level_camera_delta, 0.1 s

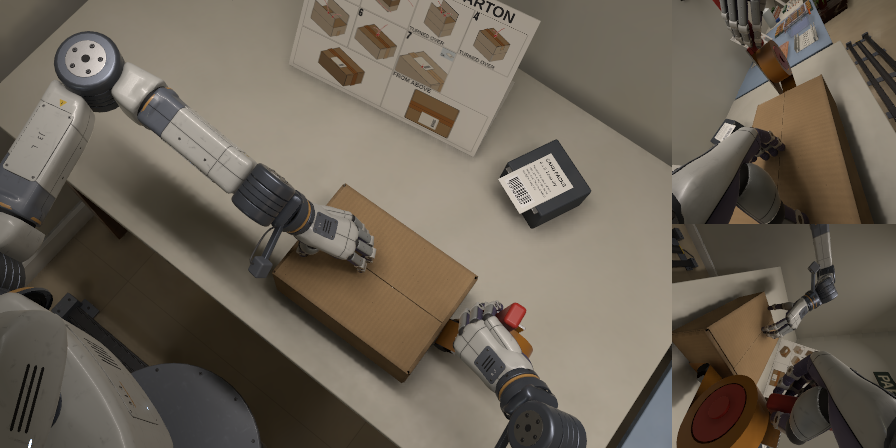R 226 1073 211, 31 77 55, -81 -8 57, 16, tips 12 26 124, 23 56 125, 4 58 125, -13 57 123, -28 55 110. L -2 1188 355, 1 100 0, -97 1 22, 86, tips 15 4 124, 21 -97 125, 4 -98 125, -13 -98 121, -28 -98 105. Base. Camera 1317, 0 94 33, 100 0 0

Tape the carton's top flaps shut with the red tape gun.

R487490511501500502486t502534487i497482492m501492496r501490496l502497499 L500507501500500501485t500495501i500500500m499499501r500500500l500500500 B500500500
